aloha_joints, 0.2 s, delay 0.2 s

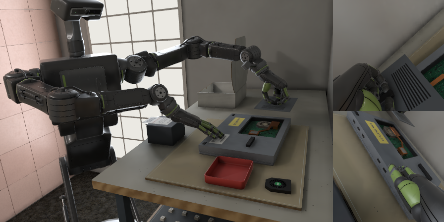R joints 83 -19 -94 75 -118 53 -144, 359 309 883, 1 4 -100, 40 92 4, 31, tips 55 104 74, 27 144 95, 4 155 101, -17 144 97, -40 121 88. L joints 42 104 -50 84 90 -48 19, 381 676 958, 1 -1 -100, -86 -52 0, 1, tips 18 -37 106, 18 -61 109, 6 -45 63, -10 -43 56, -22 -42 51. Torso joints 370. Base. Camera 1193 -136 1290, -88 37 -29, 41 91 -8
[0.726, 1.813, -0.873, 1.465, 1.569, -0.832, 0.340, 0.01, 0.018, -0.037, 0.106, 0.018, -0.061, 0.109, 0.006, -0.045, 0.063, -0.010, -0.043, 0.056, -0.022, -0.042, 0.051, 1.448, -0.332, -1.633, 1.305, -2.052, 0.919, -2.519, 0.32, 0.055, 0.104, 0.074, 0.027, 0.144, 0.095, 0.004, 0.155, 0.101, -0.017, 0.144, 0.097, -0.040, 0.121, 0.088, 0.370, 0.000, 0.000, 0.000]

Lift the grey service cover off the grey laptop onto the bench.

[0.776, 1.768, -0.918, 1.165, 1.771, -0.854, -0.022, 0.00, 0.022, -0.064, 0.084, 0.025, -0.029, 0.084, 0.006, -0.044, 0.063, -0.011, -0.043, 0.055, -0.021, -0.042, 0.051, 1.446, -0.357, -1.640, 1.256, -1.990, 0.956, -2.567, 0.16, 0.055, 0.104, 0.074, 0.027, 0.143, 0.097, 0.006, 0.132, 0.121, -0.017, 0.144, 0.097, -0.040, 0.123, 0.085, 0.370, 0.000, 0.000, 0.000]
